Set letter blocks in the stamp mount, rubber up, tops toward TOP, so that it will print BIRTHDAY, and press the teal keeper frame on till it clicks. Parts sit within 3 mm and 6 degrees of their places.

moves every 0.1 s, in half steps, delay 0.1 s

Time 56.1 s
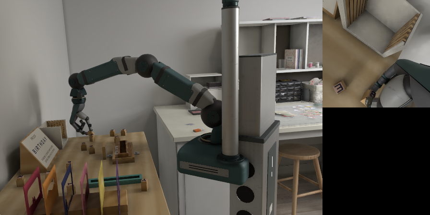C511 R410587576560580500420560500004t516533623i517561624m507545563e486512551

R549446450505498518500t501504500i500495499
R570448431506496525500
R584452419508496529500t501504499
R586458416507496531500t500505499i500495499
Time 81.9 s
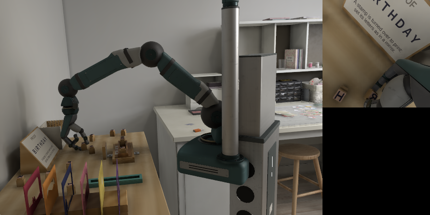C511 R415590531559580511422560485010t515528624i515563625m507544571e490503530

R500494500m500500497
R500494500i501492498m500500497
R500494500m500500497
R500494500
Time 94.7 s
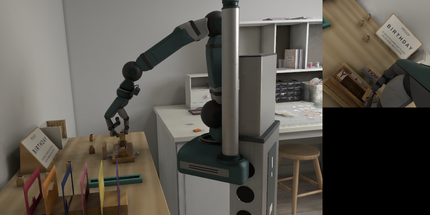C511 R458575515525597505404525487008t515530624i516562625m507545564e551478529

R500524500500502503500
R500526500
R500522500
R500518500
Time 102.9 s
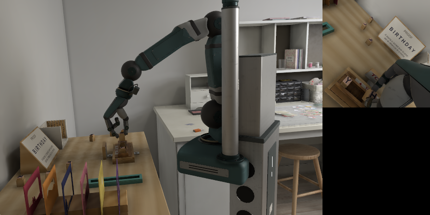C511 R458574510526596503405526486008t515530624i516562625m507545564e551478528

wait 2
R500500500
hold
R500502500
R500512500499502501500
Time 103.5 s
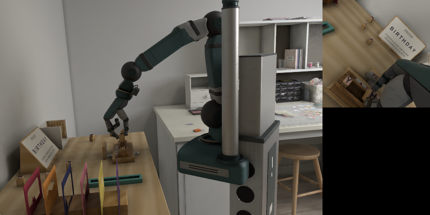C511 R458575510526596503405526486008t515530624i516562625m507545564e550478528

R501524499
R501526499
R501522501
R501518501
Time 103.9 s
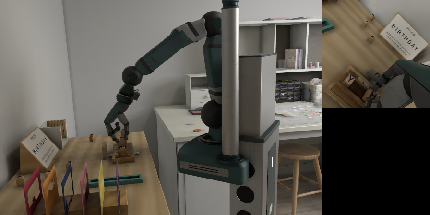C511 R459580510526597503404526487008t515530624i516562625m507545564e548478528

R500514500
R500512500
R500510500
R500508500
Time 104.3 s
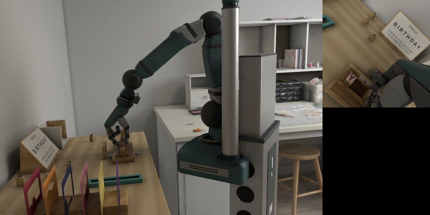C511 R459582510526597503404526487008t515530624i516562625m507545564e547478528

R500506500
hold
hold
Rt500502499i500497499
Rt500501500i500500501
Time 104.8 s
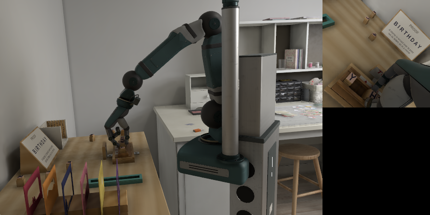C511 R458583510525597502404526487008t515530624i516562625m507545564e546478528

Rt500498500i500502500
R501502501500500500500t500497500i500504500
hold
R500502500
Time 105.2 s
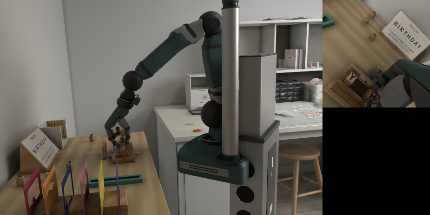C511 R459583510525597502404525487012t515527624i516563624m507545564e547478528

Ri500504501
hold
R499486501i499505501
R499458504i499506501
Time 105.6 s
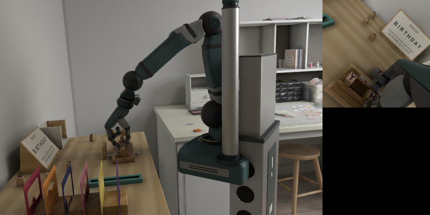C511 R458582510525597503404525487014t515526624i516565625m507545564e547478528

R490444531501506496500m500499503
R474454574505514489500t500499500i500501500m500499505
R461474606506518481500t500497500i500502500m499499507
R456488620505518480500i500502500m499500506
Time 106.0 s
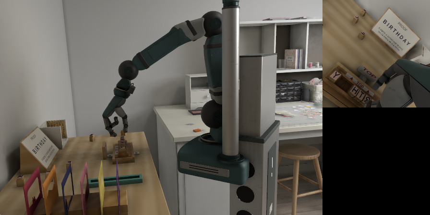C511 R454573523532595502406533496016t515525624i515569625m507544569e545478528

R458498627505516480500i500502500m500500505
R458504630502514480500m500500502
R458510630501514479500m500500502
R458514630498512479500
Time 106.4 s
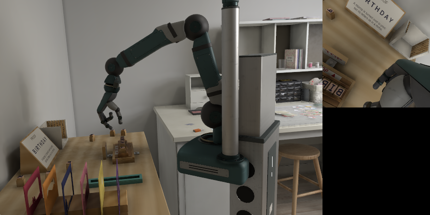C511 R446573548546589499412546507018t515524624i515571625m506543573e528481533

R458518627497510480500
R460524622497508483500
R468530602497504486500
R477536574497502489500
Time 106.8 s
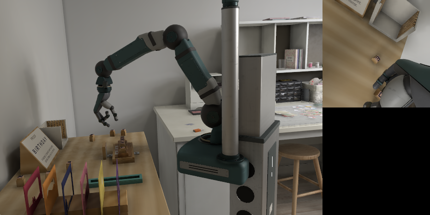C511 R439577572557582494419558510018t515524624i515571625m506543574e511490545

R484530543497502494500
R494516519
hold
hold
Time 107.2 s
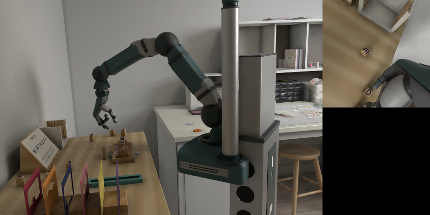C511 R437581578560580492421560510018t515524624i515571625m506543574e506493548

hold
R500522497500500500500
R500544497500502500500
R500548500
